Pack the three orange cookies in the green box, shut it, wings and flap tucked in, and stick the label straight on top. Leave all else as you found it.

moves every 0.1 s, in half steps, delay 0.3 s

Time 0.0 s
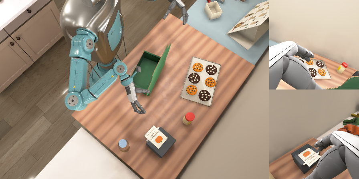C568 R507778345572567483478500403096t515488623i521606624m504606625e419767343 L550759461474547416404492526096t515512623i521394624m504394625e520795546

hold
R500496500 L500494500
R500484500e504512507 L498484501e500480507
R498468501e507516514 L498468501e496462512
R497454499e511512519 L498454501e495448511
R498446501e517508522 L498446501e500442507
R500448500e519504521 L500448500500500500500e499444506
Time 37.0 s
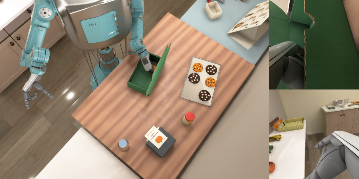C568 R380748336532567433410500456072t515488623i515605624m506544575e346769407 L522833420549587509480501598058t514504624i515406625m506456573e497791512

Lt501492502i500508501m500500498
Lt501488502i500511501m500500497
Lt501489501m500500497
Lm500500497
Li501505500m500500497
Lt502495500m500500497
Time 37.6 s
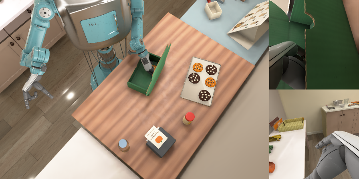C568 R380748336532567433410500456072t515488623i515605624m506544575e346769407 L522833420549587509480501598050t514500625i515413626m506456572e497791512

Lt502496500i501503500m500500497
Lt502498500i500501500m500500497
Lt502499500i500499500m500500497
Lt502500500m500500499
Lt502501499i500498499m500500501
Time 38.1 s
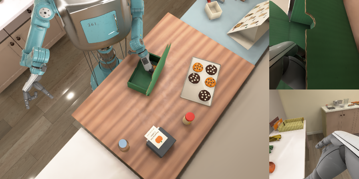C568 R380748336532567433410500456072t515488623i515605624m506544575e346769407 L522833420549586509480502598045t514496625i515415626m506456567e497791512

Lt502502499i500498499m500500503
Lt502502500m500500504
Li500495500
Li500495500m500500503
Lt502503500i500495500m500500505
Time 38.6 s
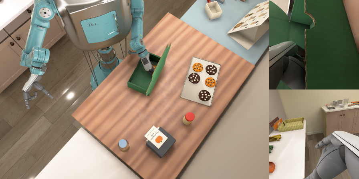C568 R380748336532567433410500456072t515488623i515605624m506544575e346769407 L522833420549587509480501598047t514497624i515413626m506456568e497791512

Lt502504500
hold
Lt503504499
hold
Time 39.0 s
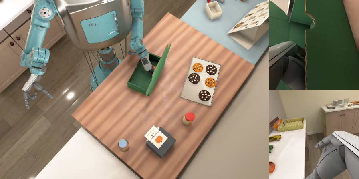C568 R380748336532567433410500456072t515488623i515605624m506544575e346769407 L522833420549587509480501598050t514497625i515408626m506457573e497791512

hold
Lt503502500
hold
Lt503501500
hold
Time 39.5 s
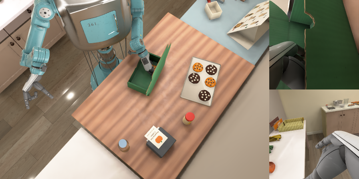C568 R380748336532567433410500456072t515488623i515605624m506544575e346769407 L522833420549587509480501598054t514501624i515407626m506456574e497791512

Lt504501500
Lt504500500
Le522498500
L499500498e562496495
Le592490489
Lt503499501e599486482
Le594480476
Lt502498501e590476469
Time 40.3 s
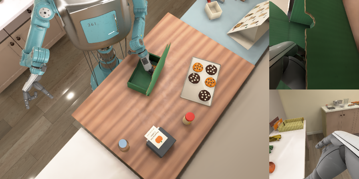C568 R380748336532567433410500456072t515488623i515605624m506544575e346769407 L522833420549586509480501598055t516501624i515407626m506456574e503790511

Le585472465
Le577470461
Lt501498500e570466458
L500502500498500501500e564464455
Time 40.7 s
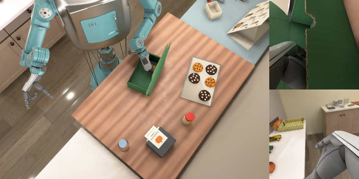C568 R380748336532567433410500456072t515488623i515605624m506544575e346769407 L522833420550586509480501598054t516501625i515407626m506456574e522787506

Lt501498500e557464452
Le550464449
Lt502498500e545464448
Le531470460
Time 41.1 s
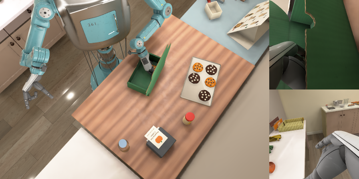C568 R380748336532567433410500456072t515488623i515605624m506544575e346769407 L522833420549586509480501598054t515500624i515407626m506456574e537780497

L500502500
L500502500
hold
hold
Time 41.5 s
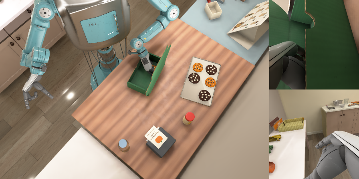C568 R380748336532567433410500456072t515488623i515605624m506544575e346769407 L522833420549586509480502598053t515499624i515407626m506456574e546773487

Lt503500501
hold
hold
Lt503500500
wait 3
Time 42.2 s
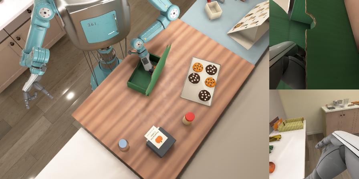C568 R380748336532567433410500456072t515488623i515605624m506544575e346769407 L522833420549587509479501598053t515499625i515407626m506456574e547772487

hold
L499502498e506494487
Lt504500500e517480467
Le522470457
Lt504499500e521466452
Le517466450
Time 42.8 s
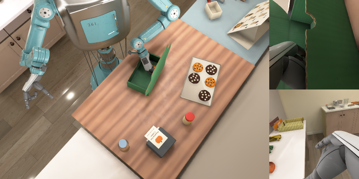C568 R380748336532567433410500456072t515488623i515605624m506544575e346769407 L522833420549587509480501598053t515500624i515407626m506456574e547772486

Le513466448
Le509466446
Le507464445
Le501464444
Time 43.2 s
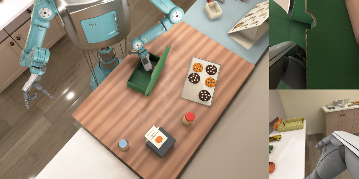C568 R380748336532567433410500456072t515488623i515605624m506544575e346769407 L522833420549586509479501598054t515500624i515407626m506456574e552765476

Le497462442
Lt503498501e493462440
Le488462438
L496492498e488460446
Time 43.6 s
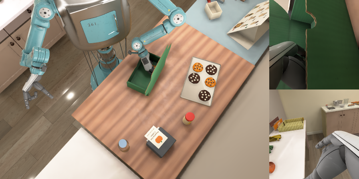C568 R380748336532567433410500456072t515488623i515605624m506544575e346769407 L522833420549586509479501598054t515500624i515407626m506456574e554757465

L496476498e496464465
L492450496t500500499e505466482
L485424496t498501500e511462491
L477406491e508456487
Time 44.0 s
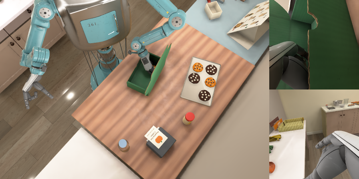C568 R380748336532567433410500456072t515488623i515605624m506544575e346769407 L522832420549587509479502598052t517499625i515407626m506456574e552749453

L472398487t498501500e502456482
L467396483502498499500e496460476
L465396480e490460471
L465396480e485456467
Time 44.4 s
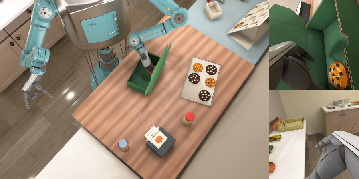C568 R380748336532567433410500456072t515488623i515605624m506544575e346769407 L519815419549587508480502598053t516500625i515407626m506456574e554740450

L464396478e482436459
L470394477e474408457
L476394475e475386466
Re502500499 L492394477e492396496
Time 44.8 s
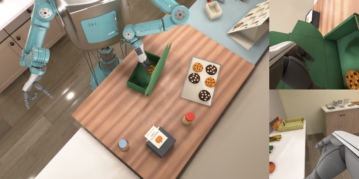C568 R380748336532567433410500456072t515488623i515605624m506544575e346769407 L512793415549587509479501598053t515500625i515407626m506456574e552731445

L513396479501500502500e516420528
L541406482e538440557
L569422485499500503500e554456584
L590442488499500503500
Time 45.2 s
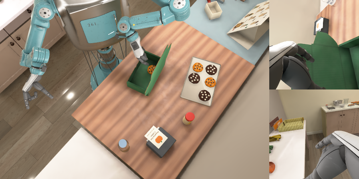C568 R380748336532567433410500456072t515488623i515605624m506544575e346769407 L508771410549587509479502598053t515500625i515407626m506456574e548711439

L603462492
L610482492501502502500
L613498492501502502500
L611512493
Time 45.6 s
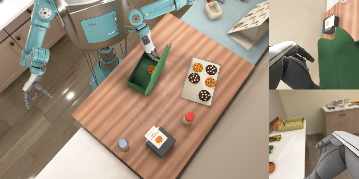C568 R380748336532567433410500456072t515488623i515605624m506544575e346770407 L523756407547588509479501598053t515500625i515407626m506456574e559701455

L608526493
L604540491500502500500e513526566
L600550488
L594556486
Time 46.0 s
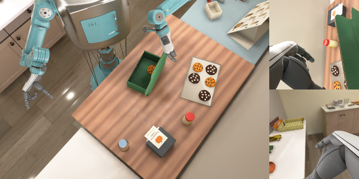C568 R380748336532567433410500456072t515488623i515605624m506544575e346770407 L546756405546588509480500598053t515500625i515407626m506456574e568706477

L589564486
L584572485
L580576483
L575582483
